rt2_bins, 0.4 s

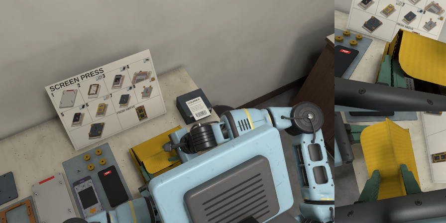R 541 6 156, 38 38 -84, 91 0 42, 40. L 552 105 91, 98 5 -22, 7 -100 5, 2. Base. Camera 125 203 1148, 49 -23 -84, -45 -89 -2

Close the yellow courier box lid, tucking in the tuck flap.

0 123 128 139 128 128 128 163 128 128 128 128 128 128 255 128 128 128
